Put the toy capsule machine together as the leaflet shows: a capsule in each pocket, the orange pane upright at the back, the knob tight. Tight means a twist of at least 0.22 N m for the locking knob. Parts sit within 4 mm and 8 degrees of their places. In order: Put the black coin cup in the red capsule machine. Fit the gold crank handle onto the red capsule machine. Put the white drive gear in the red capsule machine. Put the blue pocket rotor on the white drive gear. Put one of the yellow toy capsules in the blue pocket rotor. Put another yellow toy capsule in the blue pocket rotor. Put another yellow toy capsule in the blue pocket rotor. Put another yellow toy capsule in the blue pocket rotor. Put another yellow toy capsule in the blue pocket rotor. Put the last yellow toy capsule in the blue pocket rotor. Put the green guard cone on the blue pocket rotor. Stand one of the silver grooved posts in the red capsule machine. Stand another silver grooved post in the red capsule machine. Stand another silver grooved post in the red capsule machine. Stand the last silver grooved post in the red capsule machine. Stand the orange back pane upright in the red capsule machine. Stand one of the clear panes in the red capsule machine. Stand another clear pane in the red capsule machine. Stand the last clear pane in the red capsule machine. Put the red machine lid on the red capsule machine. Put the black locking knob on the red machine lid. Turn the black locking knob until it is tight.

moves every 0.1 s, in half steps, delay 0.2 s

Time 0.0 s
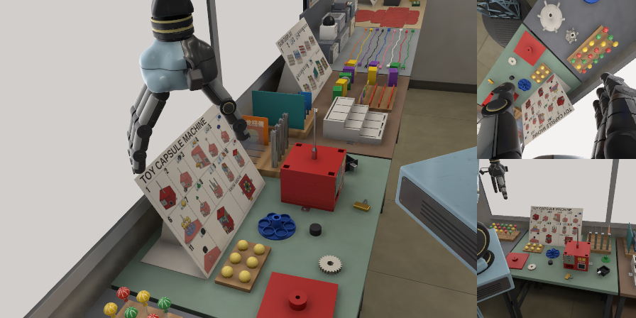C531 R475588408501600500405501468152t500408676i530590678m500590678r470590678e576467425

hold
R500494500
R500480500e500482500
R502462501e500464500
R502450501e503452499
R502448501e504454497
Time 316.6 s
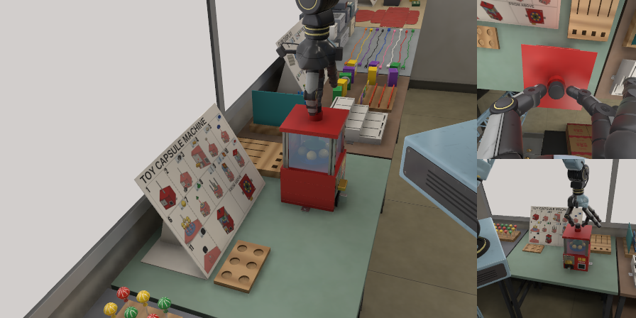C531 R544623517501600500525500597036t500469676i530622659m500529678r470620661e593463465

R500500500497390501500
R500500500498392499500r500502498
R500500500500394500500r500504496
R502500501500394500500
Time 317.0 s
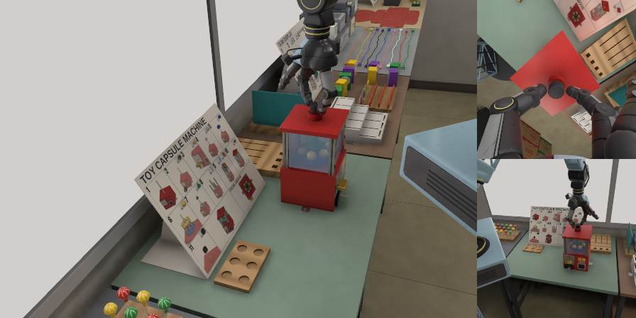C531 R544623517501600500449501586037t500469676i530624657m500529678r470621660e602465472

R502500501500396500500
R500500500500396500500
R500500500500396500500e548524534
R500500500500396500500r500503497
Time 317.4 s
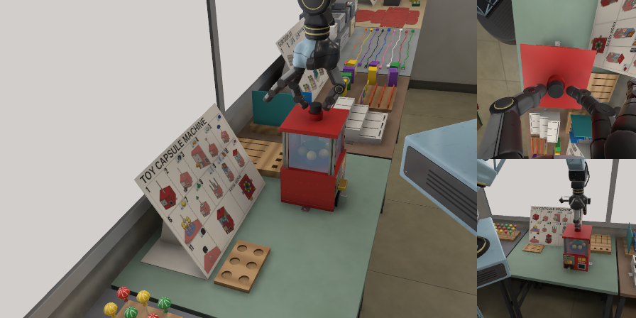C531 R544623517501600500404501527037t500469676i530624657m500529678r470622659e610468478

R502500501500398500500t500504500m500496500
R500500500500400500500
R500500500500422500500t500504500m500495500r500503497
R500500500500460500500t500501500m500495500
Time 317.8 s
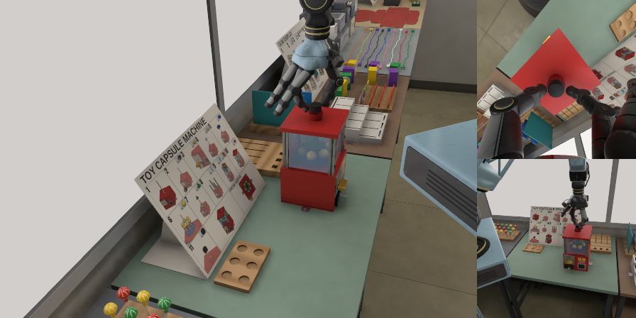C531 R544623517501600500411501454034t500471676i530624657m500528678r470621660e619473484

Rm500499500
Rt500509497i500498502m500486495r500502498
Rt500519493i500495504m500472488r500499501
Rt500527489i500493506m500463482r500495504
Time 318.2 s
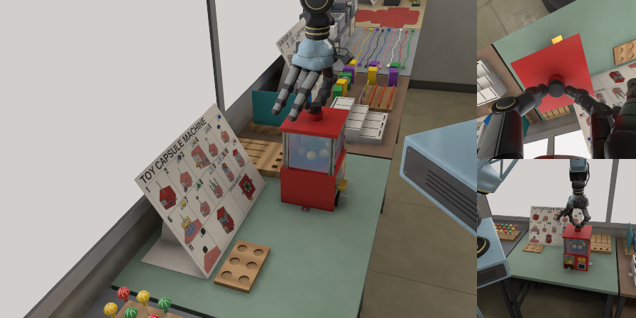C531 R544623517501600500426501432030t500472676i530624657m500525678r470621661e623476487

R500500500i500492506r500493506
R502502501i500492506m500463482r500492506
Ri500492506r500493505
Ri500492505r500495503
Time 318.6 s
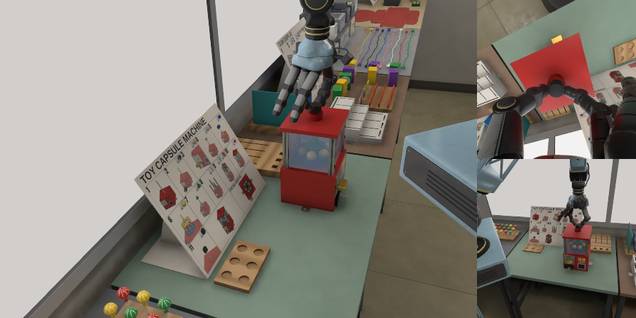C531 R544623517501600500426501433025t500474675i530617663m500522677r470615665e623476487

Ri500492505
Ri500492505r500501499
Ri500492504
R501502498500508500500i500493504
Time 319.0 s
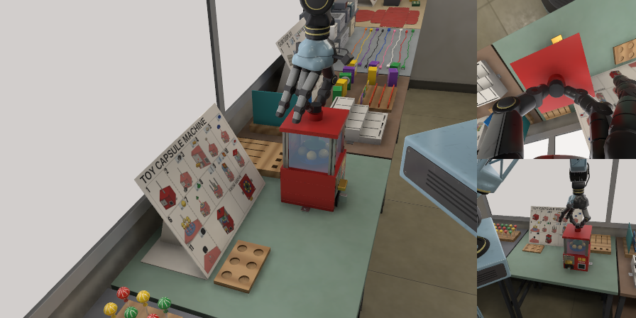C531 R544623517501600500426501433025t500475675i530608669m500523677r470604673e623476487

R501502498498524499500i500493504
R501504498498556499500e481490489
R501504498500586500500i500494503
R501502498500602500500
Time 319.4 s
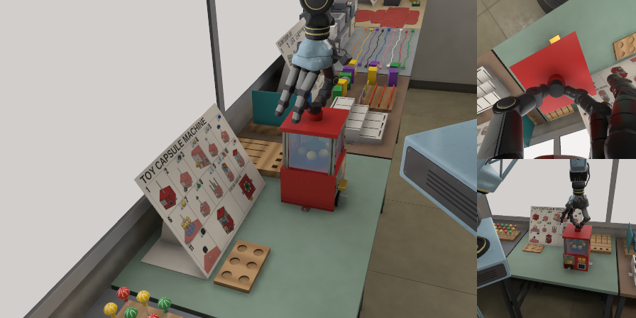C531 R544623517501600500419500442025t500475675i530599674m500523677r470603673e622475487

R501502498500606500500
R501504498500606500500e458480472
R499502497500606500500
R499504497500606500500
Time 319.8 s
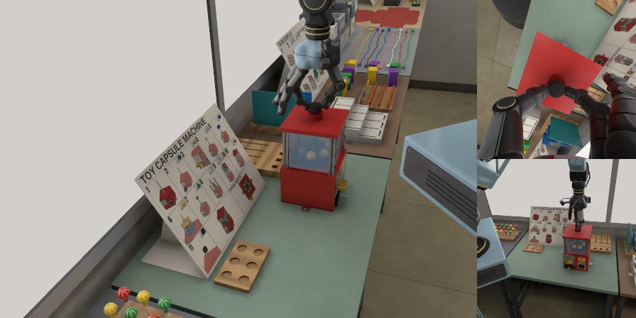C531 R544623517501600500400501509025t500475675i530595676m500523677r470603673e615471481

R498504499500606500500
R498502499500608500500
R498502499500610500500
R497504498500610500500e457492474
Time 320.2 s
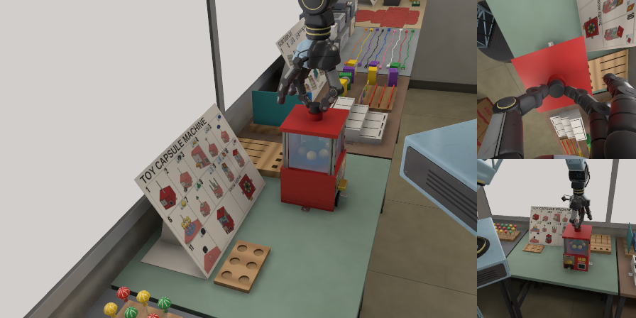C531 R545623517500600500433501574025t500475675i530595676m500523677r470603673e606467475

R496504500500610500500
R496502500500610500500
R496502500500612500500
R496504500500612500500
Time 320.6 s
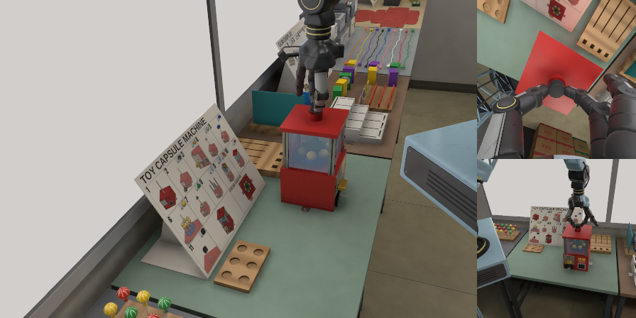C531 R545623517500600499505501600025t500475675i530595676m500523677r470603673e598464469

R496504503500612500500
R496502503500610500500e458500476
R496504503500610500500
R496504503500612500500
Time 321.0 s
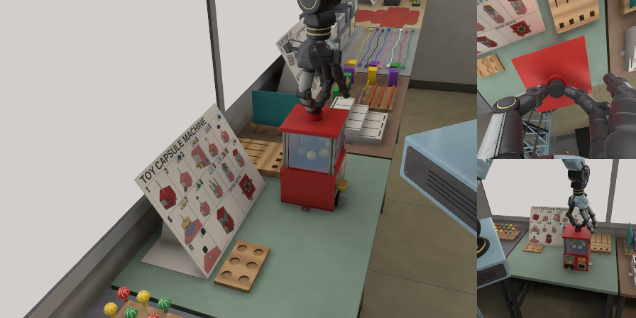C531 R545623516500600499574501567025t500475675i530595676m500523677r470603673e589463463

R496504503501612498500
R496504503501610498500e459504475
R498504503500610500500
R500504504500612500500
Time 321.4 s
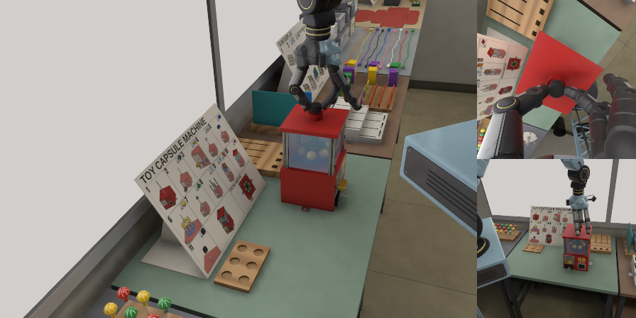C531 R544624516500600499600500495025t500475675i530595676m500523677r470603673e581463457

R500504504500612500500
R500504504501584498500
R501502503501542498500
hold
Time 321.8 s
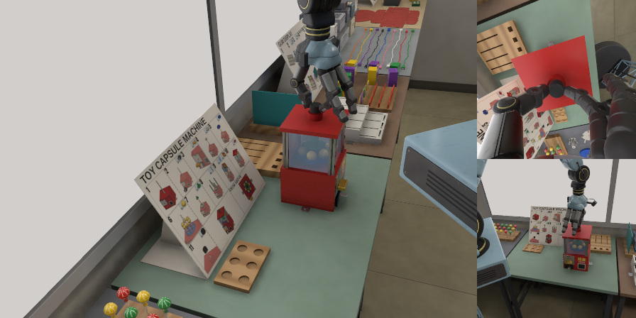C531 R544624516500600499568499426025t500475675i530595676m500523677r470603673e573464452

R501504503
R500500500500500500500
hold
hold
hold
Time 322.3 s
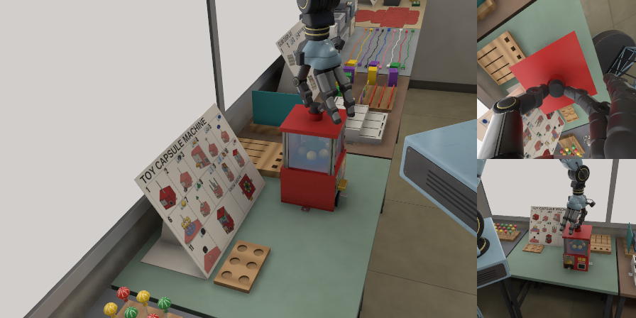C531 R544624516500600499560499420025t500475675i530595676m500523677r470603673e570465450

hold
R501502503500498500500t500514495m500478492r500503498
R501504503502496501500t500501500m500498500r500501500e492504498
R501504503502492501500t500499500m500500501e490504494
R501504503500480500500m500499500e494502499
R501504503500446500500t500499500m500499500
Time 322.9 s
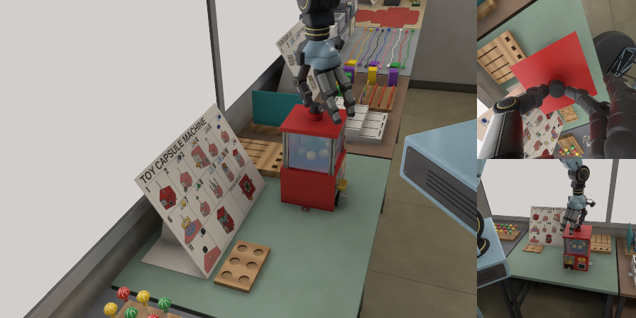C531 R544624516500600499562499421027t500474675i530595676m500525678r470603674e570465450

R502502501500412500500t500499500m500500499r500499501
R502500501500394500500t500497500i500504498m500501499r500501499
R500498500500390500500t500496500r500502499
R500498500500390500500m500502499
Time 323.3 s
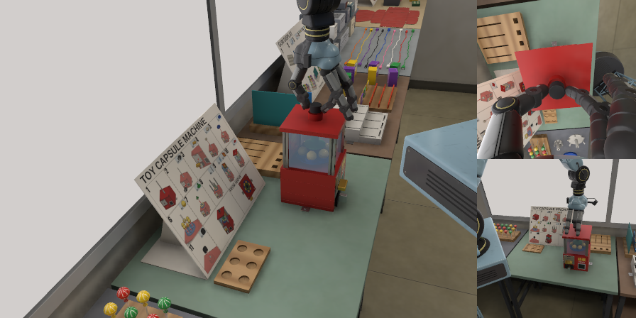C531 R544624517500600499590499455030t500473675i530595676m500526678r470603673e572465451

R500500500499390502500t500499500m500501500r500501500
R502500501499390502500t500501500r500501500
R502500501499390502500t500501500i500512494r500509494
R501500498500390500500t500500501i500515491m500501501
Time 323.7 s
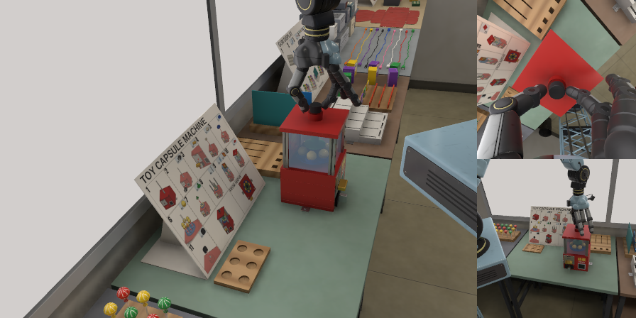C531 R544624517500600499595500532035t500470675i530598674m500528677r470605672e580463457

R501500498500390500500t500499501i500516490r500514489e545502530
R500500500500390500500i500515490
R502500501499392502500t500499500i500512491r500507494
R500500500499392502500i500508493r500505496
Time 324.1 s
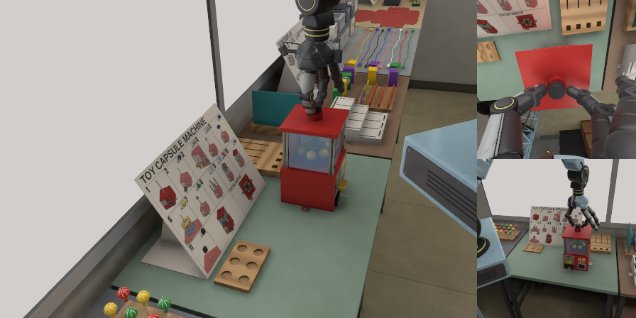C531 R544624517501600500543500590036t500470676i530613666m500529678r470614666e588463462

R500500500500390500500i500504496r500505496
R500500500500390500500
R500500500500392500500i500502499r500505496
R503500499498394499500r500505495
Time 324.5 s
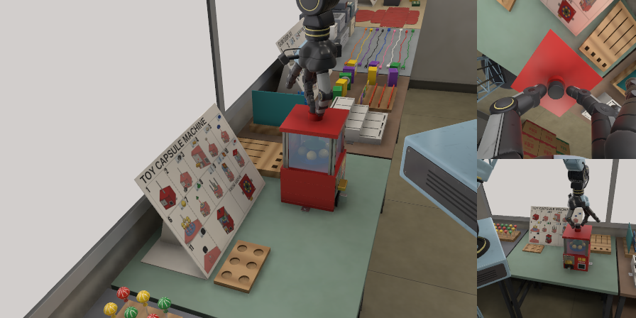C531 R544624517501600500466500594037t500469676i530623658m500529678r470619662e596464468

R501500498498394499500e548516536
R500500500499396502500r500504496
R502500501499396502500
R502500501500396500500
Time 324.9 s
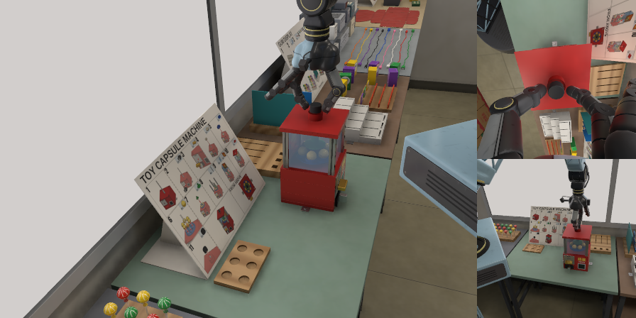C531 R544624517501600500410501544037t500469676i530625657m500529678r470620661e605467475

R500500500500396500500m500499500r500504496
R500500500500396500500t500504500m500495500
R500500500500396500500
R500500500500422500500t500505500m500495500
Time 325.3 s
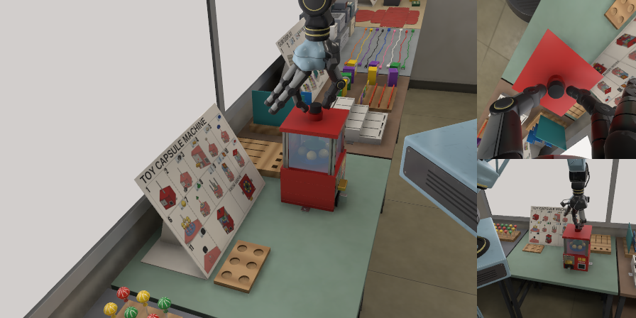C531 R544624517501600500404501471036t500469676i530625657m500529678r470620661e614470481

R500500500500462500500t500504500m500495500
R500500500t500504499m500491498
Rt500514495i500496503m500476490r500501499
Rt500523491i500492507m500464483r500498502
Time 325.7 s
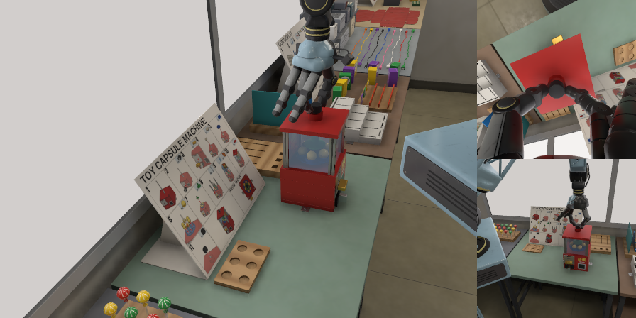C531 R544624517501600500427501432029t500473676i530625657m500525679r470620661e620474486

R500500500500508500500t500521491i500492507m500467484r500494505
R502500501500518500500t500521492i500492506m500467485r500493505
R500500500500542500500i500492506m500468485r500493505e489494491
R500498500500576500500i500492505r500495504
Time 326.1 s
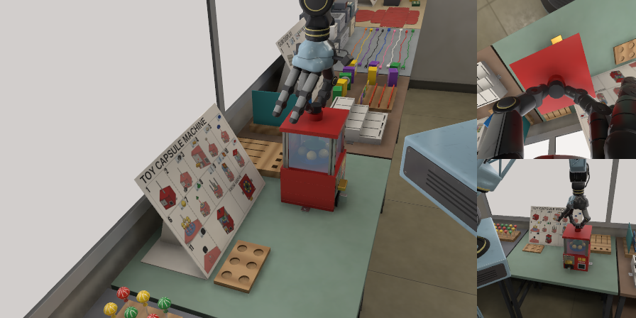C531 R544624517501600500424501435025t500474675i530618663m500523678r470616665e620474486

R500498500500598500500i500492505r500495503
R500498500500604500500i500492505
R500498500500604500500i500492505r500498501
R500500500500604500500i500492504
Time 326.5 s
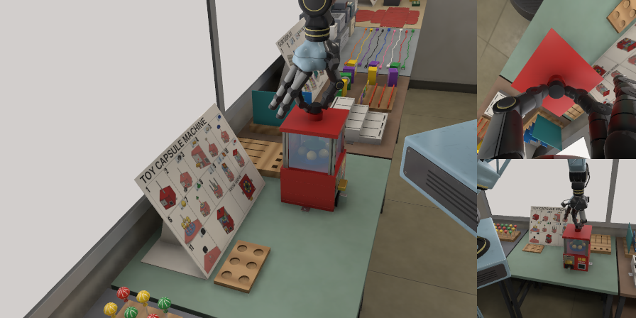C531 R544624517501600500401501484025t500475675i530608670m500523678r470607671e615471482

R498498499500606500500
R498498499500608500500
R498500499500608500500t500521492i500496502m500467485e465486473
R498500499500608500500
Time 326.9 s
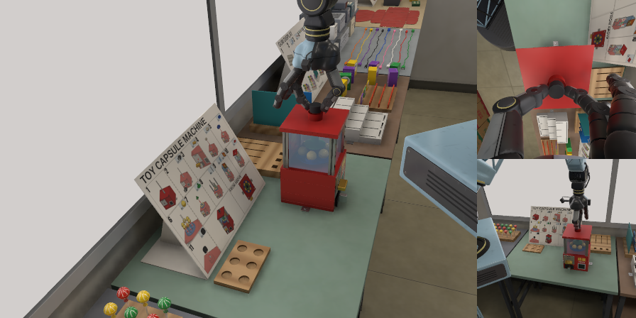C531 R544624517501600499417501556025t500474675i530599674m500523678r470602674e605467475

R498500499500610500500
R498500499502610501500
R497498501502610501500
R497498501500608500500
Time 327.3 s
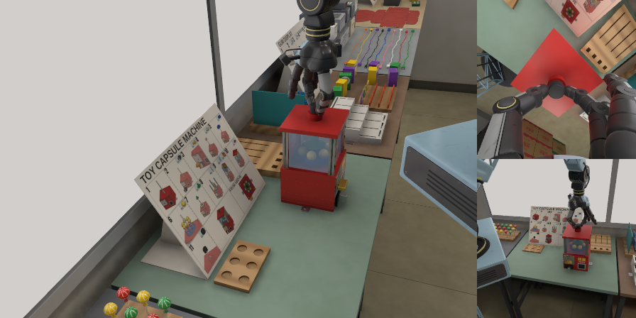C531 R545624517500600499481501598025t500474675i530596676m500522678r470602674e597465470

R497500501500608500500
R497500501501610498500e460498473
R497500501501610498500i500499500m500468486
R497500501500610500500
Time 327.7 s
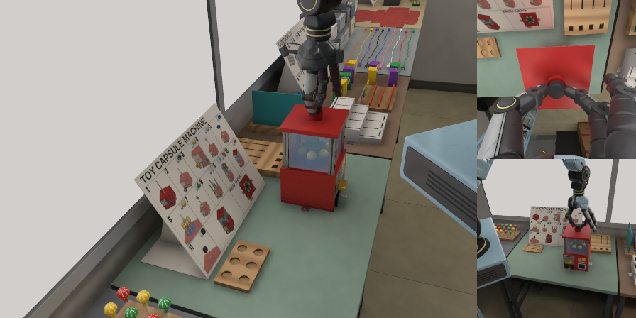C531 R545624517500600499556501583025t500474675i530596676m500523678r470602674e589464463

R497500501500610500500
R496500503500610500500
R498500503501608498500
R499500502501608498500t500519493m500468486
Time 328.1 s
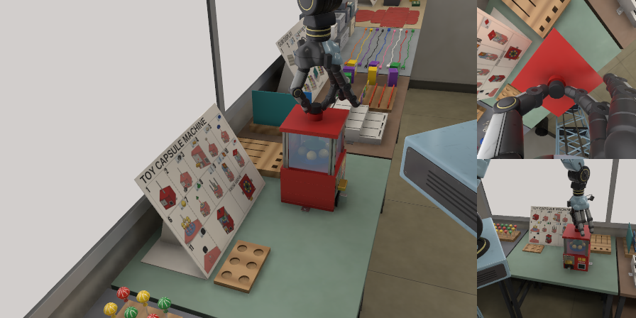C531 R544624516500600499598501519025t500475675i530594676m500523678r470602674e581463458

R499500502500610500500
R499500502500610500500e461508476
R499500502498594499500t500518493m500469486
R501500503499552497500
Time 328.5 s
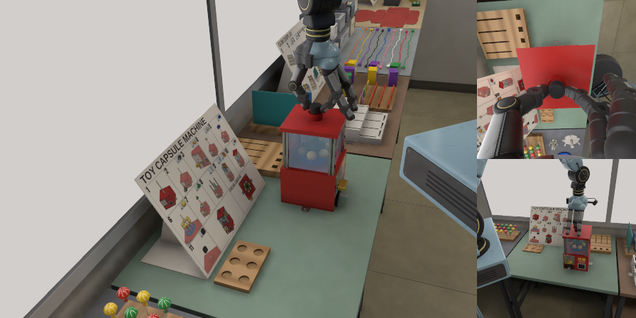C531 R544624516499600499583500444025t500475675i530595676m500523678r470602674e572464451

R501500503501516498500
hold
hold
R500500500500500500500
